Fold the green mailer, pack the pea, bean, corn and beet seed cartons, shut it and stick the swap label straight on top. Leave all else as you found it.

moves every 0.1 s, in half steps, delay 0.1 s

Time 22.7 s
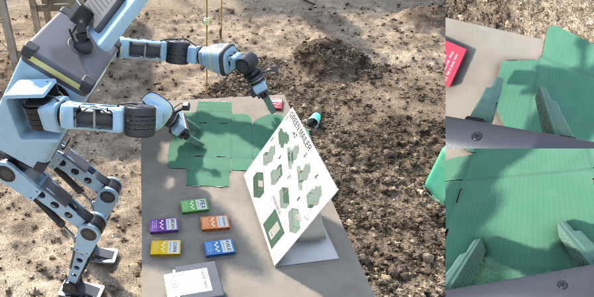C535 R480782669573567513517500401096e438714592 L552772707549585479497478403044e456732752

L508542507515502506500
L509538492
L505526483496500501500
L503510476488498499500
L502496478475498499500
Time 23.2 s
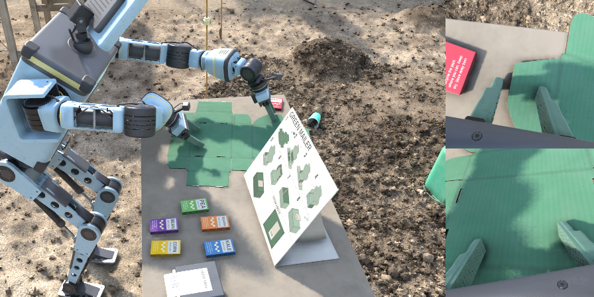C535 R480782669573567513517500401096e438714592 L553780708545589489496489401044e457732743

L503486484463498498500
L502474486456498494500e490516564
L501466484458496488500e486520569
L495458474467494486500
L492458464473494486500
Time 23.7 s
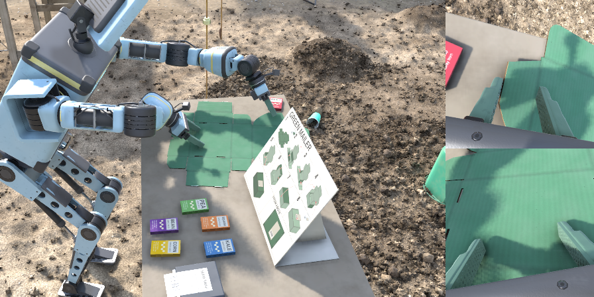C535 R480782669573567513517500401096e438714592 L553774705550579465497461408046e455736754

L493484458476496491500
L497512462476498497500
L501520473484500499500
hold
hold
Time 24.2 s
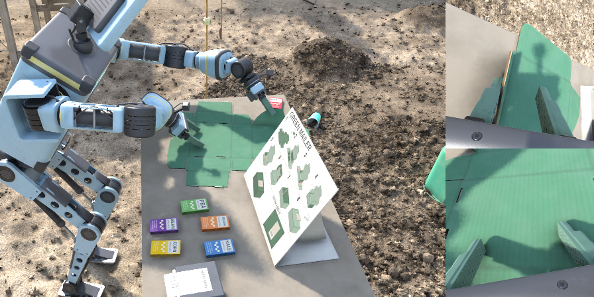C535 R480782669573567513517500401096e438714592 L551771697557566452497443418045e452742759

hold
L504514509500500500460
L505522520500500500460
L505520520499502502463
L505512512
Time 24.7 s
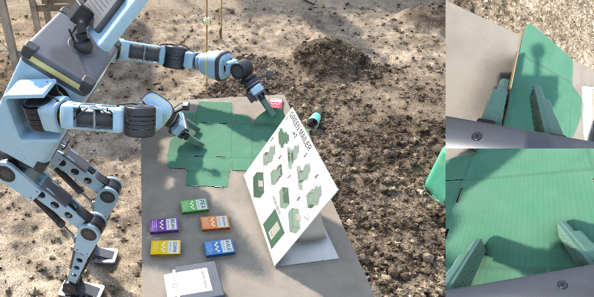C535 R480782669573567513517500401096e438714592 L551773700557566451497443418015e451743761

L505506504500500500500
L502500501501502498500
L489474501502510492500
L473444500506522487500
L454422501509532482500
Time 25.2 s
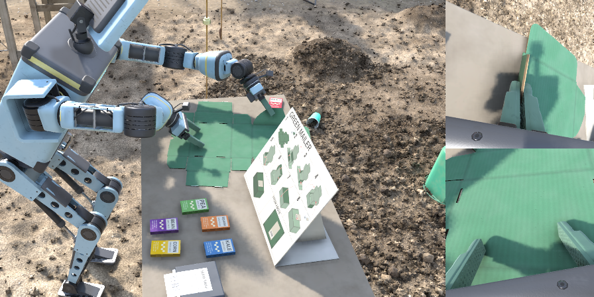C535 R480782669573567513517500401096e438714592 L550772701557565450493443418003e451743763

L439416503514538481500e482472561
L424418503518540480500
L414426502523538479500
L405442504529532479500
L399460504533526478500
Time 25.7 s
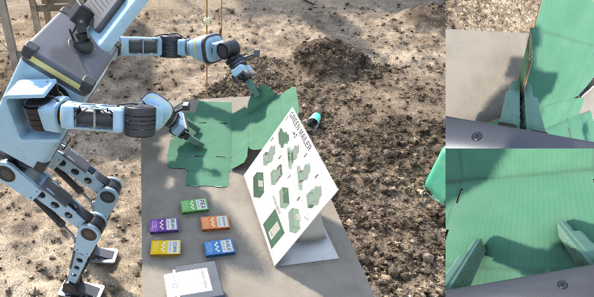C535 R480782669573567513517500401096e438714592 L533751701553561441458459419003e445738779

L394478505536520477500
L394492507538516478500e470476546
L396508505539510480500e474478538
L401522505539504480500e483484522
L405536504539500480500
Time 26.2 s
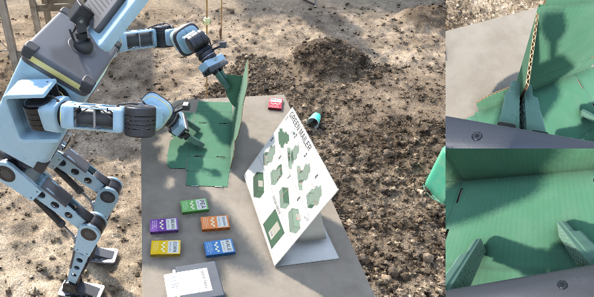C535 R480782669573567513517500401096e438714592 L505746703559566454442496419003e436732793

L422538504534498483500
L486510498510502501500
L556476493484506518500
L597464488468506524500
L604468484463502521500
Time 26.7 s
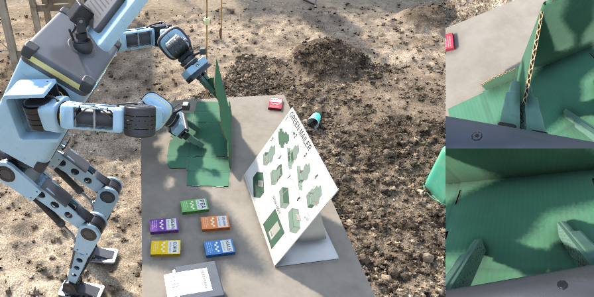C535 R480782669573567513517500401096e438714592 L495749705563568463442510419003e435732794

L608484485461496520500e526506466
L610496488461492520500e528510462
L596506490466488517500
L577510491473486513500
L547508495482490505500
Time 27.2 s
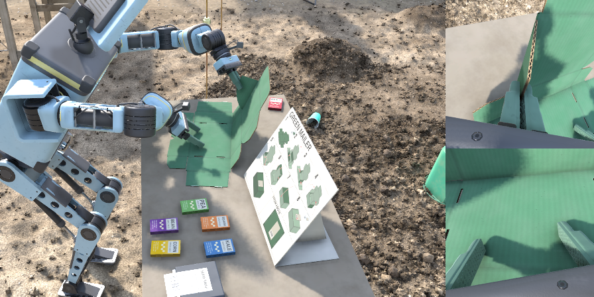C535 R480782669573567513517500401096e438714592 L521746702550566444446474420003e442733785

L521502498
hold
hold
L509502498499498498520
hold
hold
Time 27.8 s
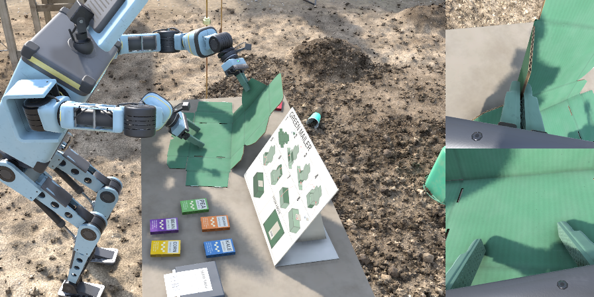C535 R480782669573567513517500401096e438714592 L526747702551564442450467420002e444735783

L507500498
hold
hold
hold
hold
L497498510498500501500
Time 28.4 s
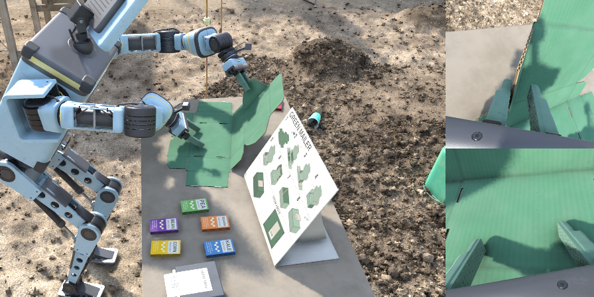C535 R480782669573567513517500401096e438714592 L527746702552563442450467420023e444735782

L483486530497498503500
L483486543490490512500
L497504541477480529500
L511524534467470542500
L521534529461464549500
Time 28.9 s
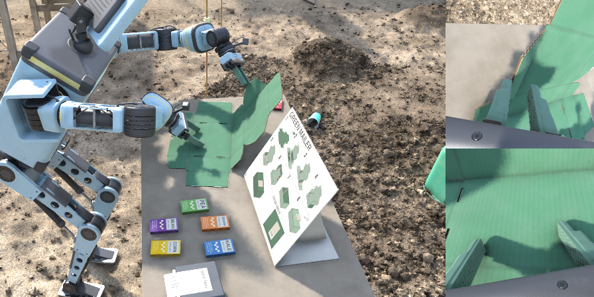C535 R480782669573567513517500401096e438714592 L524745710549563439465450421023e439736788

L521536527458462552500e496514501
L524536526457462554500e499512498
L524536526458462552500
L524536526458462552500
L525536522458462552500
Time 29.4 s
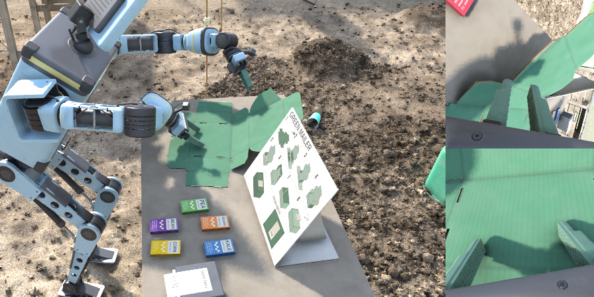C535 R480782669573567513517500401096e438714592 L529754717542559431523419445023e439740787

L525536515458464552500
L523536507460464553500
L524534503460462553500
L526534497458460552500
L525536499458462552500
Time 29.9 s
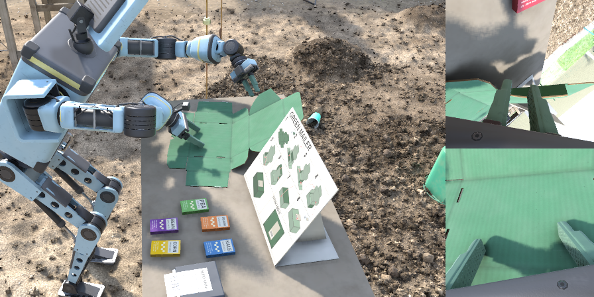C535 R480782669573567513517500401096e438714592 L535762720540550423573432494023e440746783

L525534499458462552500e502514486
L525534499460462553500
L523530498463464548500
L519528499468470539500
L514520502478480525500
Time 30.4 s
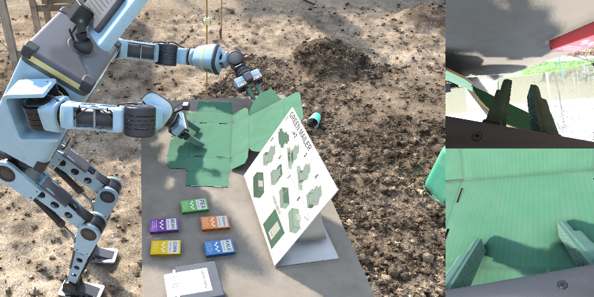C535 R480782669573567513517500401096e438714592 L540770720545541421589474537023e440749780

L508510500490492512500
hold
L504502499
hold
hold
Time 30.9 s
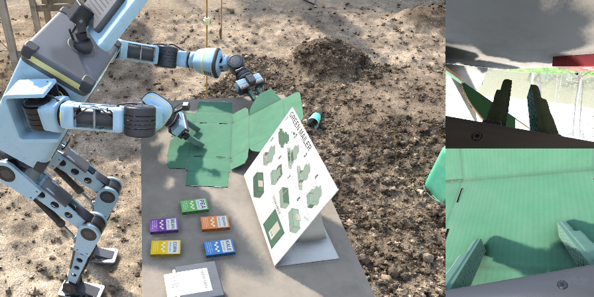C535 R480782669573567513517500401096e438714592 L542772720547538421588488547023e440751779

L505506468501500502478
L508508436
L508506415501500502500
L503504411
L493498415499506496500e514500473
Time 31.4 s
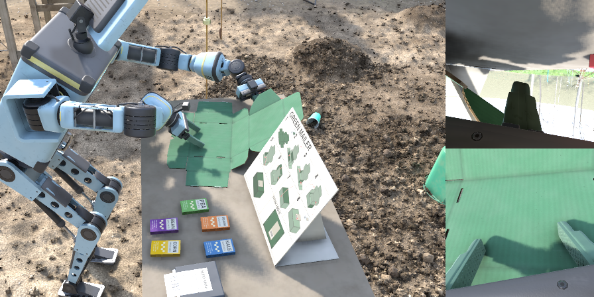C535 R480782669573567513517500401096e438714592 L542772703547540421588489547000e444751772

L487490423497512489500
L474478447498524479500
L461472470499536468500
L452472486502544465500
L450478494505546468500
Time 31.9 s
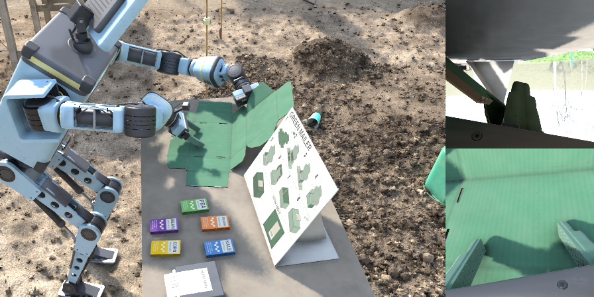C535 R480782669573567513517500401096e438714592 L535767691536531412592472527000e444754769

L452482499507544469500
L452488499509544469500
L453496497511542468500
L455500497513540468500
L456506495517538471500
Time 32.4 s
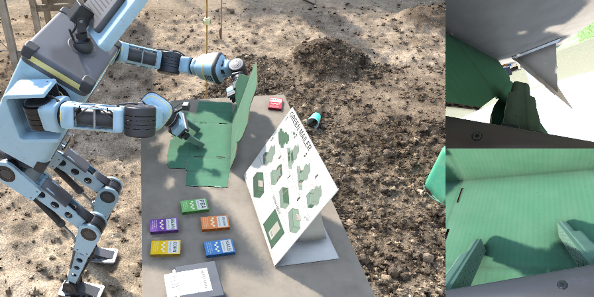C535 R480782669573567513517500401096e438714592 L521763691508532406582444488000e445753768

L458510494523536478500
L462514487534528489500
L466514482545518496500e518456497
L471516479548510499500e521452493
L473514478549508497500
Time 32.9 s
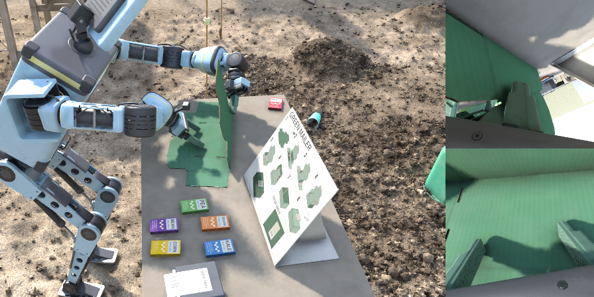C535 R480782669573567513517500401096e438714592 L509765688490563423566446448000e449744767

L478516481549506495500
R497532495 L484514485549506495500
R497508495 L485514485547506495500
R497482489499502510500 L485512487543504496500
R493474465498504506500e488470469 L488508490530504496500
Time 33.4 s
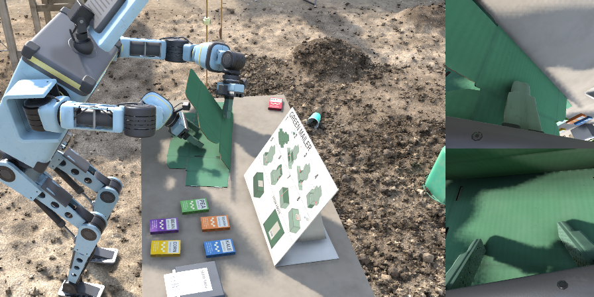C535 R480782668571569512517500401096e438713592 L504768684490588454560469427000e453735761

R483478435499504504500e478470446 L492504493520502497500
R475486399498508506500e463476410 L495506496513500498500
R470486373500510508500e444478390 L495508494511500497500e500496494
R470484360502512513500e423476378 L497506497509502496500e502490492
R469488356505512518500e404482372 L494510498509502498500
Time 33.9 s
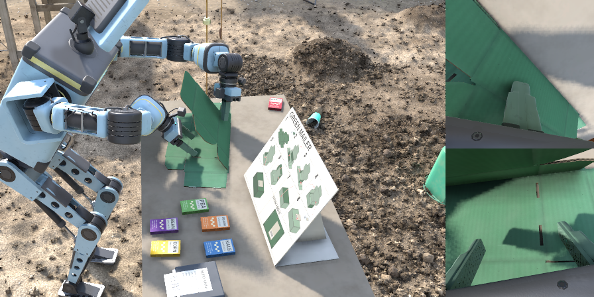C535 R473776640567574507509501400096e425705566 L502769683492595471558480421000e455730755

R472488359508512521500e390484383 L494508498506500500500
R471492369510512524500e387492401 L494510500504498499500
R478494396508510521500e405498427 L492514500507500498500
R486494425508508517500e430500453 L489516501511500497500
R495498461e466500480 L492524500509500498500
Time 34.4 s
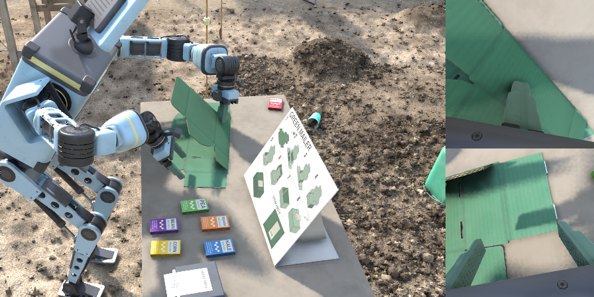C535 R467773611554584508499510401096e402703545 L501771683494597477558485420000e456730755

L494530500
L496538501
R502500501 L498542501
L498542499
L500540500
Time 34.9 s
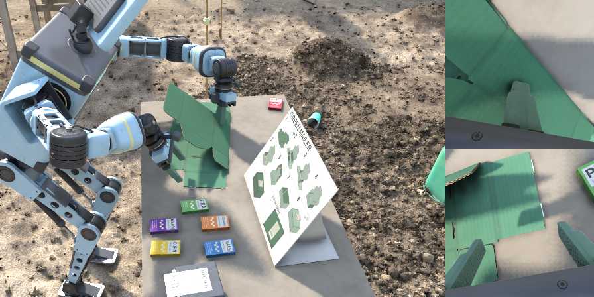C535 R466773608552585508498511401096e398703542 L499773683494597478558485420000e455731755

hold
hold
hold
hold
R506504500 L502536501
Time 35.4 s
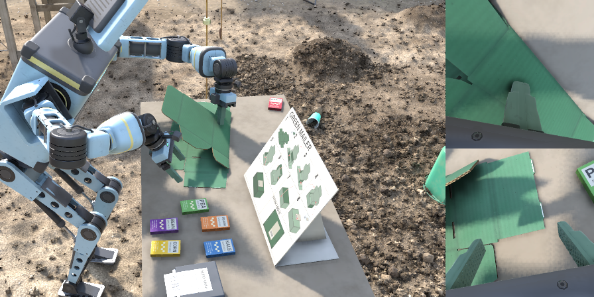C535 R466773608552585508497511401096e398703542 L499774683494597478558486420000e455731755

R509504498
hold
hold
hold
hold
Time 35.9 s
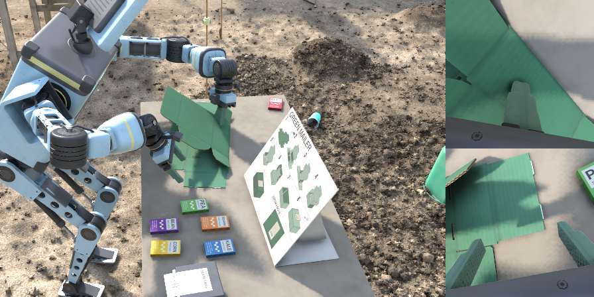C535 R466773608552585508497511401096e398704542 L499774683494597478558486419000e455731755

hold
hold
hold
L502534501
L500538500
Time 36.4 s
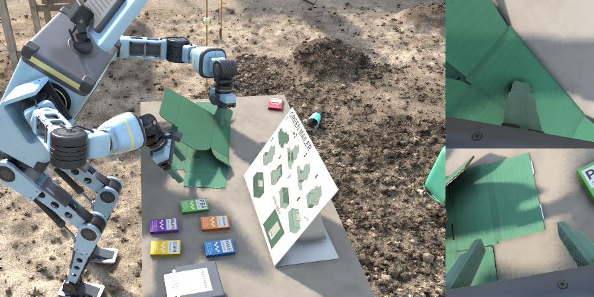C535 R466773608552585508497511401096e398704542 L499774683494597479558486419000e455731755

L498542501
L498546501
L496550501
L496552501
L493556502
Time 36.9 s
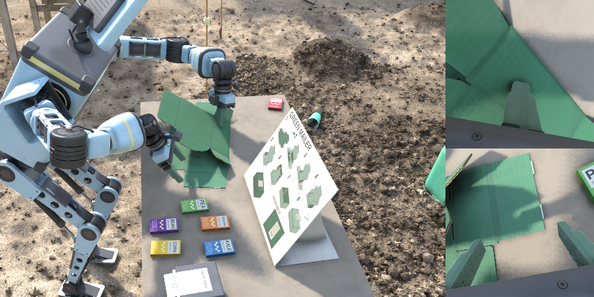C535 R466773608552585508497511401096e398704542 L499775683495597478558485420000e455732756

L493560502
hold
hold
hold
hold
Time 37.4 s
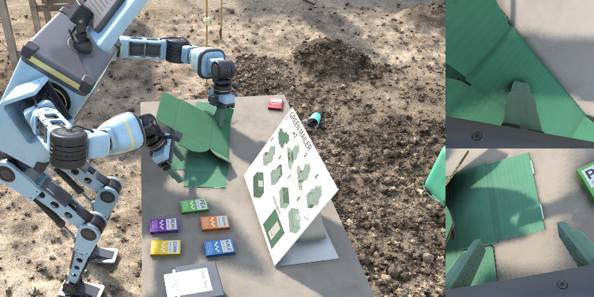C535 R466773608552585508497511401096e398704542 L498775683495597477558484420000e455733756

hold
L496558501
L496560501
hold
L496562501
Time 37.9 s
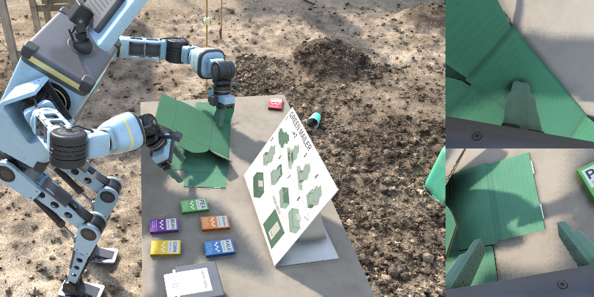C535 R466773608552585508498511401096e398704542 L498776683495597477558484420000e455733756

L496564501
L496564501
L496566501
hold
hold
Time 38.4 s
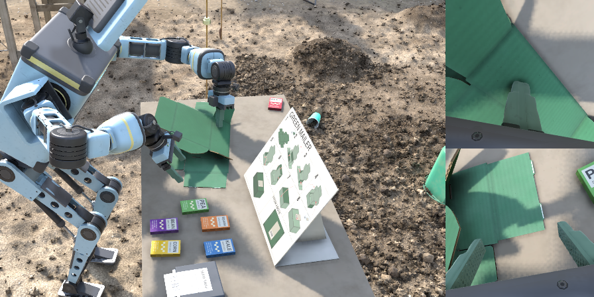C535 R466773608552585508498511401096e398704542 L498776683495597477558484420000e455733756

L498564501
L498564501
hold
hold
hold
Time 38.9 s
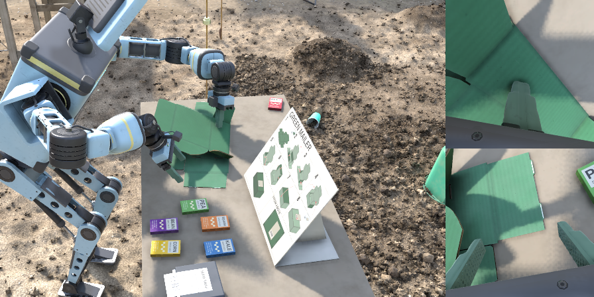C535 R466773608552585508497511401096e398704542 L497777683494597477557484420000e455733756

hold
L499560502
L499562502
hold
L499562502
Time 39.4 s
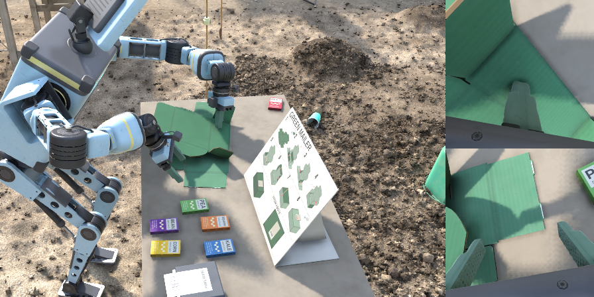C535 R466773608552585508498511401096e398704542 L497778683494597477557485420000e455734756

hold
L499560502
hold
hold
hold
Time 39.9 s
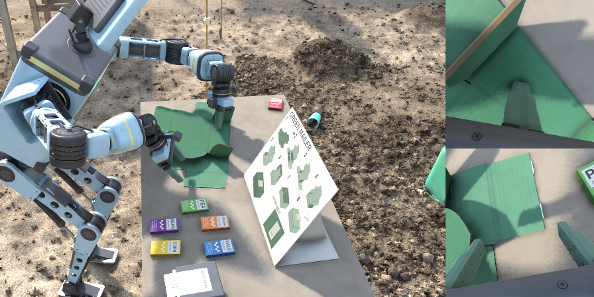C535 R466773608552585508497511401096e398704542 L497778683494597477557485419000e454734757

hold
hold
hold
R504504499500500500460 L502552501
R504504499500500500460 L506528502
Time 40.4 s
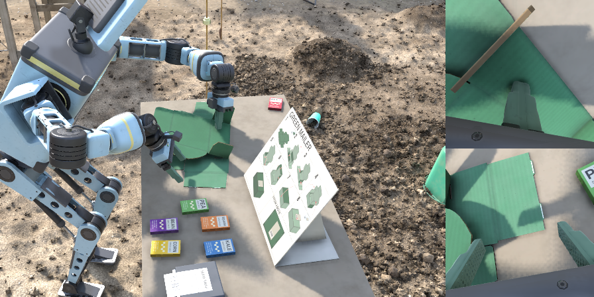C535 R466773608552585508498511401094e398704542 L497779683494597478557485419000e454734756

R503502503499500502460 L512502501
R489496524495502509471 L523474500498498499500e503478497
R469486549493502519500 L537450500489496501500
R456480575489502524500 L557450506480494505500
R456478589488502528500e577446580 L576470511473490507500
